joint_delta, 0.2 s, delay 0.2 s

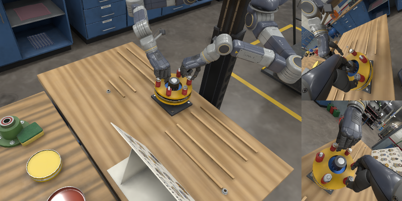R joints 23 83 -83 71 107 -66 -44, 525 9 161, -1 2 -100, 5 100 2, 20, tips 15 24 124, 14 75 123, 6 44 74, -10 40 66, -22 39 59. L joints 55 75 -83 113 81 -63 -5, 428 93 163, 2 -2 -100, -49 87 -3, 18, tips 14 -24 124, 16 -70 125, 7 -44 74, -10 -40 66, -22 -39 60. Torso joints 621. Base. Camera 1246 577 896, -54 -47 -70, -68 73 4

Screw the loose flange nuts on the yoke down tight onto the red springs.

R502500502479496488478499t499500500i497499499m500499500r500500500l500500499 L507504493513496488508499t502498500i500501500m500500500r500500500l500500500 B500500500
